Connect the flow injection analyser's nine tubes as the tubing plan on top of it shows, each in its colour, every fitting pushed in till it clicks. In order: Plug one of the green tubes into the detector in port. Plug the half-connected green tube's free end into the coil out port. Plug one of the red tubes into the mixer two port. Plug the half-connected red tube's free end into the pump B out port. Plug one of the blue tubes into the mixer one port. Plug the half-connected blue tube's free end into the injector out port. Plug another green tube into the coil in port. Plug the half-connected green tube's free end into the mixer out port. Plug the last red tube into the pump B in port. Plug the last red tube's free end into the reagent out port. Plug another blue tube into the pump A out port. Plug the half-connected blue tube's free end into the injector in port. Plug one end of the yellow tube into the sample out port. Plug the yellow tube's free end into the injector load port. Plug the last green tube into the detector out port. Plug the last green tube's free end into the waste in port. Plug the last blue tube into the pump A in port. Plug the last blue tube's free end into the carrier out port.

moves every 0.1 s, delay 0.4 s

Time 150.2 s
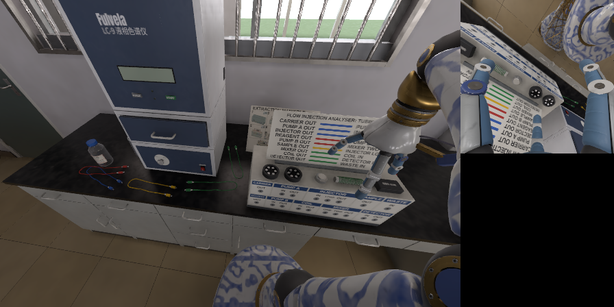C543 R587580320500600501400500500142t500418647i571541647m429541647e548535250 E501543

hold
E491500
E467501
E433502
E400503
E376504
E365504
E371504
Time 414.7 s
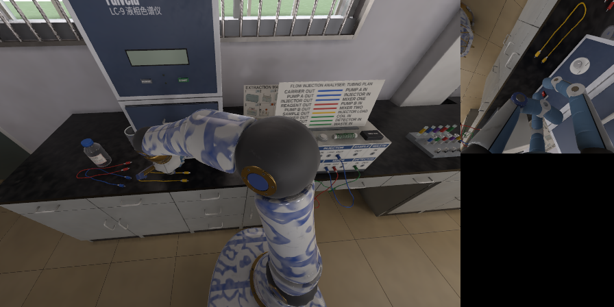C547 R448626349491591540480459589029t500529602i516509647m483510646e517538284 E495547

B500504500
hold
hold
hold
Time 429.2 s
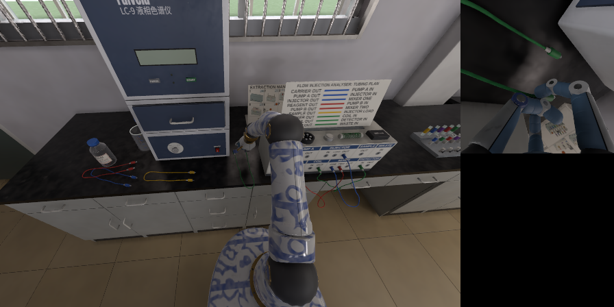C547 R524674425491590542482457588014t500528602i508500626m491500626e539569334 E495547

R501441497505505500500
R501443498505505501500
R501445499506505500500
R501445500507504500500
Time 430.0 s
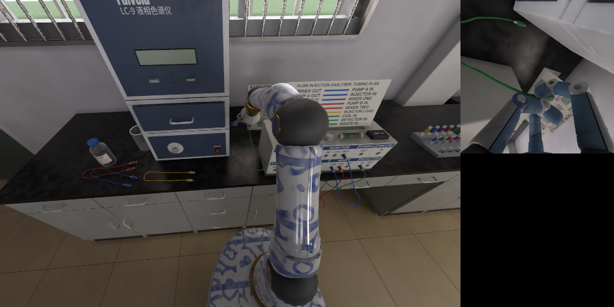C547 R525627423497584554495446584014t500528602i508500626m491500626e535547312 E495547

R500447500507504500500
R500454501507504499500
R500462502507504499500
R500464503507503499500
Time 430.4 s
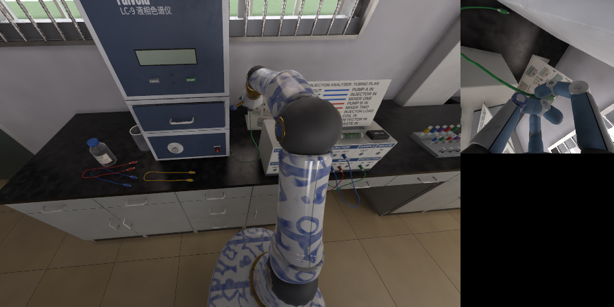C547 R525601423500577563501437577014t500528602i508500626m491500626e534542303 E495547

R499466503506503499500
R499467503506503499500
R500468504507503500500
R500468503507503499500
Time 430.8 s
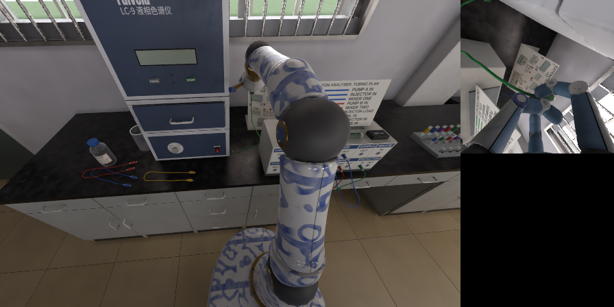C547 R526581423505570571505429570014t500528602i508500626m491500626e533540298 E495547

R499467502507503499500
R499467502507503499500
R500468501507502499500
R500469500507502499500
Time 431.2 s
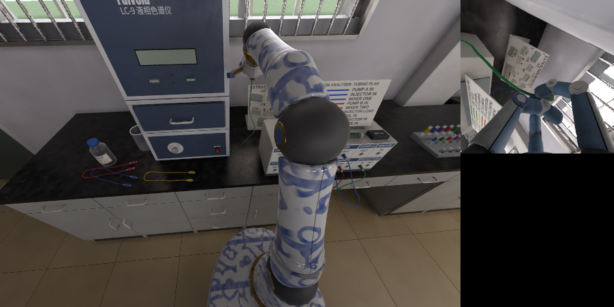C547 R526566424508564577507423563014t500528602i508500626m491500626e532540297 E495547

R499470500507502499500
R499470499506502499500
R499474499506502499500
R500484499
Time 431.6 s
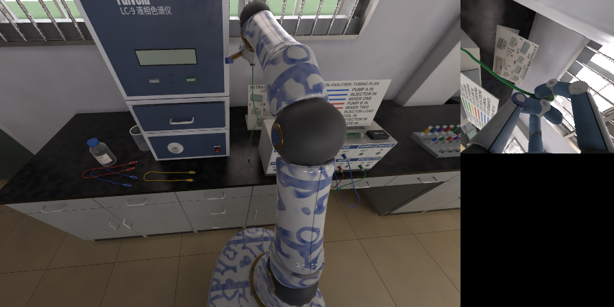C547 R525552425512556582508417555014t500528602i508500626m491500626e531540297 E495547

hold
hold
hold
hold
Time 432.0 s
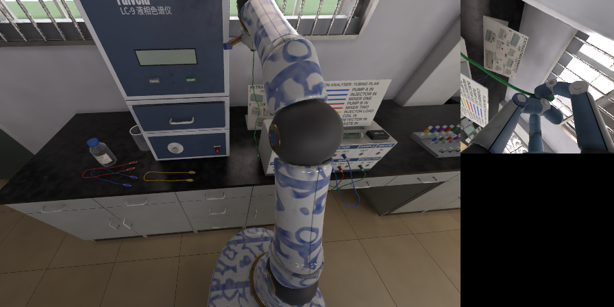C547 R525540425515548586509412547014t500528602i508500626m491500626e530540297 E495547

hold
hold
hold
hold
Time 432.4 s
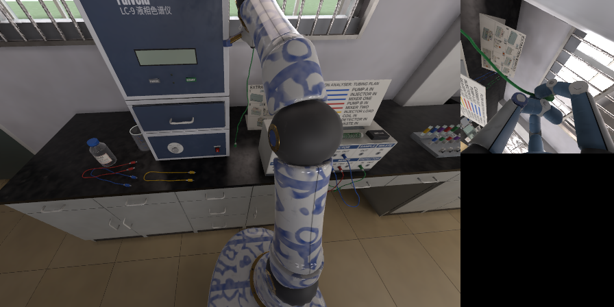C547 R525538425516547587509412546014t500528602i508500626m491500626e530540297 E495547

hold
hold
hold
hold
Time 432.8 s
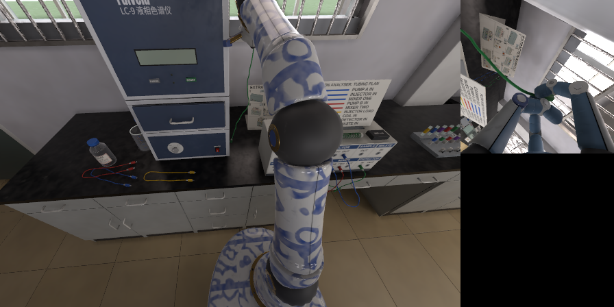C547 R525538425516547587509412546014t500528602i508500626m491500626e530540297 E495547

hold
hold
hold
hold
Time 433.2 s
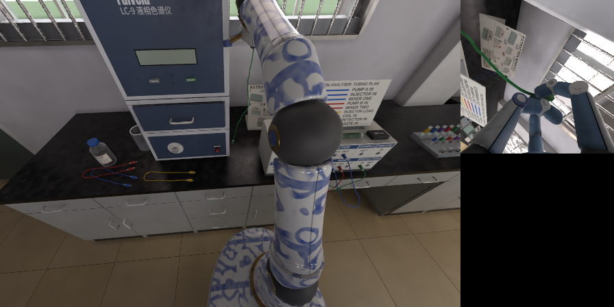C547 R525538425516547587509412546014t500528602i508500626m491500626e530540297 E495547

hold
hold
hold
hold
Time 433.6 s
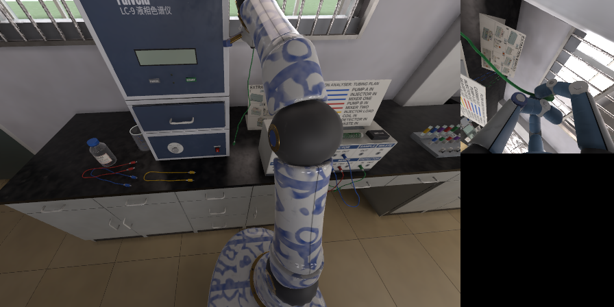C547 R525538425516547587509412546014t500528602i508500626m491500626e530540297 E495547

hold
hold
hold
hold
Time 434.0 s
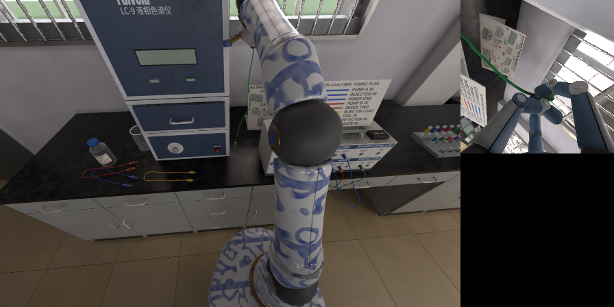C547 R525538425516547587509412546014t500528602i508500626m491500626e530540297 E495547

hold
hold
hold
hold
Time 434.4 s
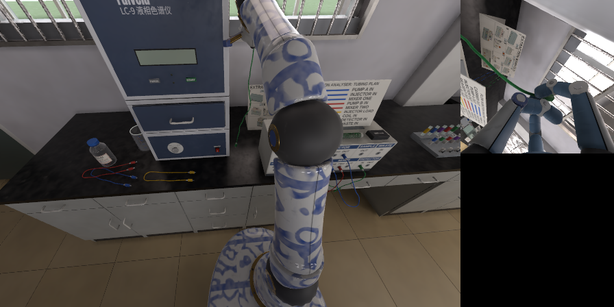C547 R525538425516547587509412546014t500528602i508500626m491500626e530540297 E495547

hold
hold
hold
hold
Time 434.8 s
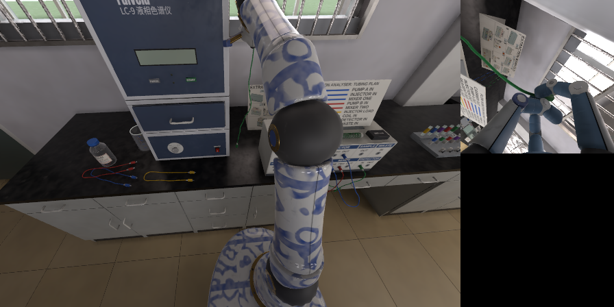C547 R525538425516547587509412546014t500528602i508500626m491500626e530540297 E495547

hold
hold
hold
hold
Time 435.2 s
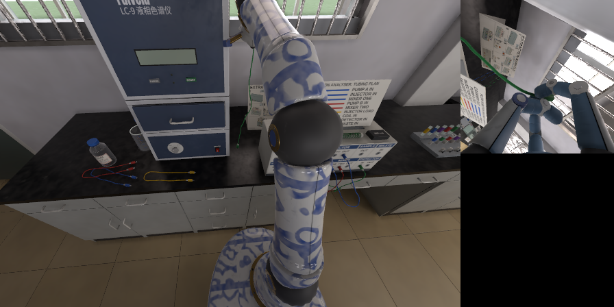C547 R525538425516547587509412546014t500528602i508500626m491500626e530540297 E495547

hold
hold
hold
hold
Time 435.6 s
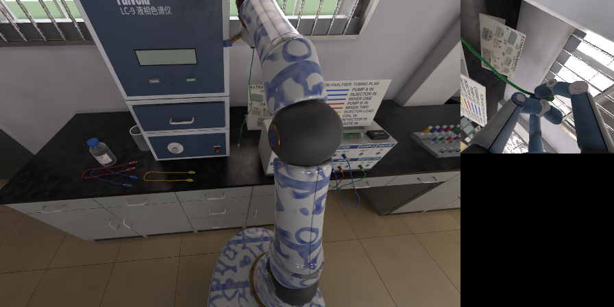C547 R525538425516547587509412546014t500528602i508500626m491500626e530540297 E495547

hold
hold
hold
hold
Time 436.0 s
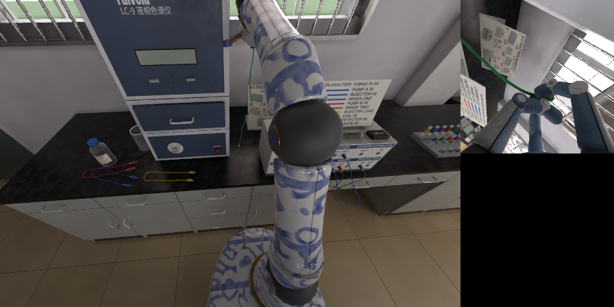C547 R525538425516547587509412546014t500528602i508500626m491500626e530540297 E495547

hold
hold
hold
hold
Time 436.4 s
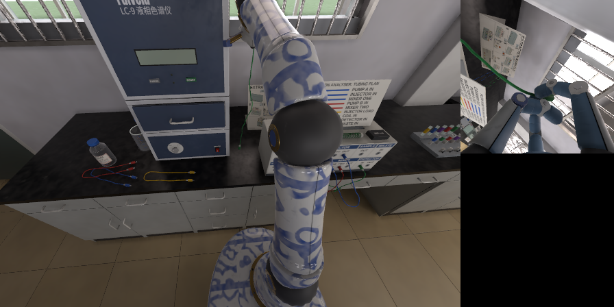C547 R525538425516547587509412546014t500528602i508500626m491500626e530540297 E495547

hold
hold
hold
hold
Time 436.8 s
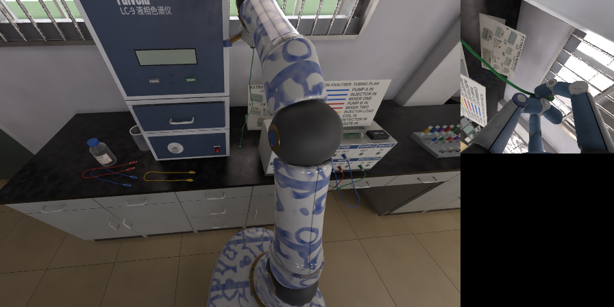C547 R525538425516547587509412546014t500528602i508500626m491500626e530540297 E495547

hold
R500511498497499500500
R500524497494498501500
R501530495492497501500
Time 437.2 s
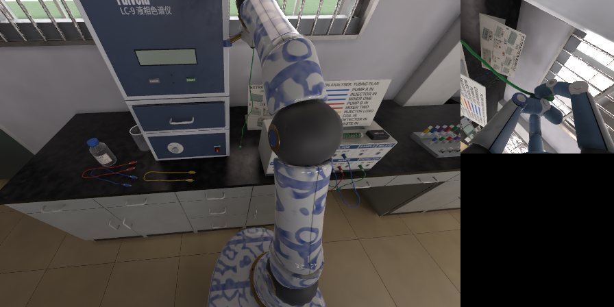C547 R525538425516547587509412546014t500528602i508500626m491500626e530540297 E495547

R500532493491497501500
R500531489490497502500
R499528485490497502500
R499524479490497501500
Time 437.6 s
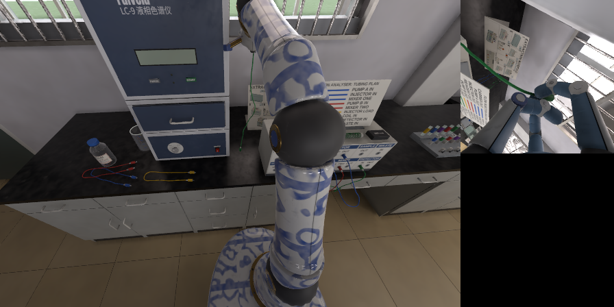C547 R525543424514551585508414550014t500528602i508500626m491500626e531540296 E495547

R498520474490497501500
R497517471490496501500
R498516469490496501500
R498516468490497501500
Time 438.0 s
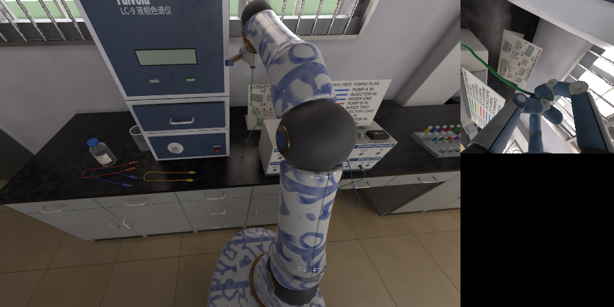C547 R525557420510562578507421561014t500528602i508500626m491500626e532538293 E495547

R498516468490497501500
R499516469490497501500
R500517470490497501500
R501519471491497500500
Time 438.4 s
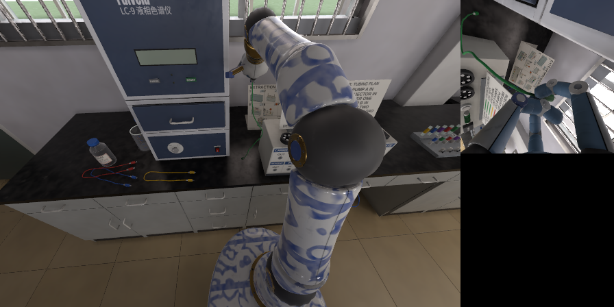C547 R524565408505572570505430571014t500528602i508500626m491500626e534536286 E495547

R503521471492498500500
R504521472492499500500
R505522473492500500500
R506523474492500500500
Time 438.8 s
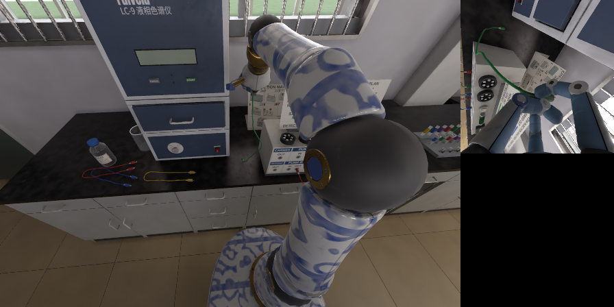C547 R523572396502579561502439579014t500528602i508500626m491500626e536534278 E495547

R506523473492500501500
R506523473492500501500
R506523474492500500500
R506523474492501500500
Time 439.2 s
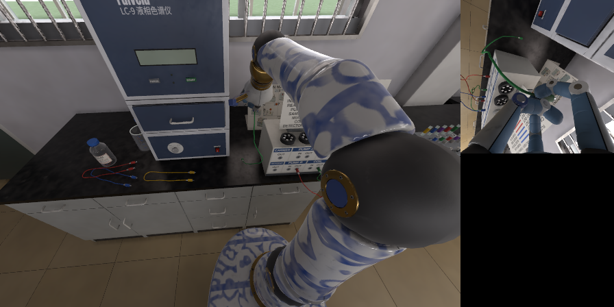C547 R525582382500586551500449586014t500528602i508500626m491500626e538533270 E495547

R506523474492501500500
R506521476493500500500
R505518479494500500500
R503510488496500500500
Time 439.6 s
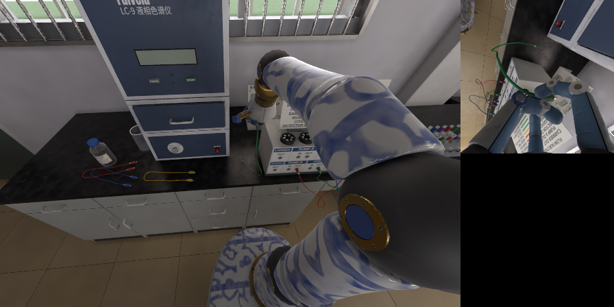C547 R527593370500591541500459591014t500528602i508500626m491500626e539533264 E495547

R501503496
hold
hold
hold
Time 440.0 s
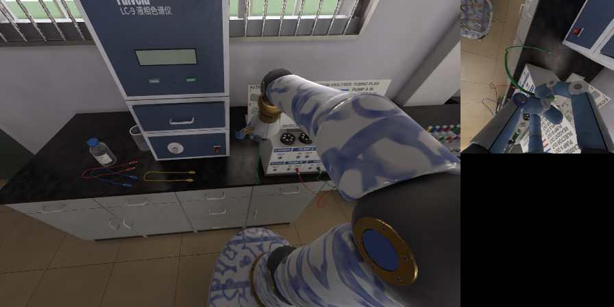C547 R530602360500595533501467595014t500528602i508500626m491500626e540533260 E495547

hold
hold
hold
hold
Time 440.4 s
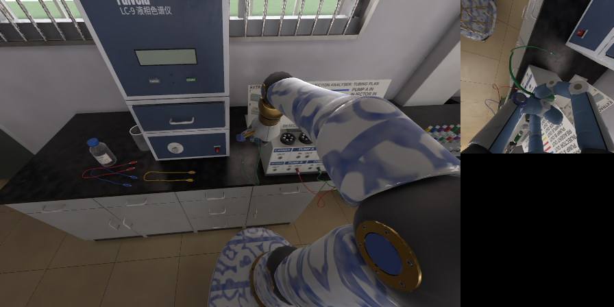C547 R530603359500595531501469595014t500528602i508500626m491500626e541533259 E495547

hold
R511505499
R523510497500501500500
R530513496501502500500
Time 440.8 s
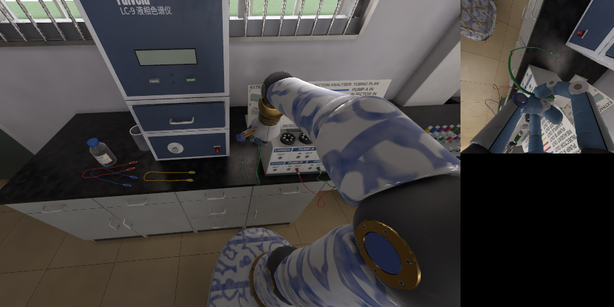C547 R530603359500595531501469595014t500528602i508500626m491500626e540533260 E495547

R532514496501502500500
R533514497
R533514497501502499500
R532515497
